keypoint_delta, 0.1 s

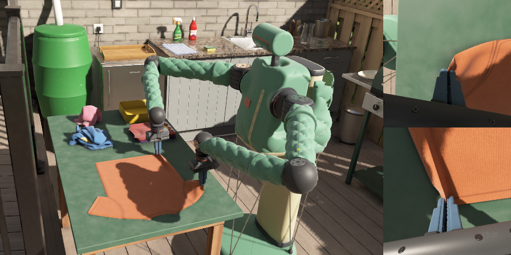R -108 1027 1806, 5 100 2, -91 6 -42, 4. L 115 1001 1506, 5 100 3, -91 5 -41, 3. Base. Camera 1856, 3 44 90, 100 -7 0

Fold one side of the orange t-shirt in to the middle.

R490489496505499502514500506 L481472493514500504506499501 B500500500
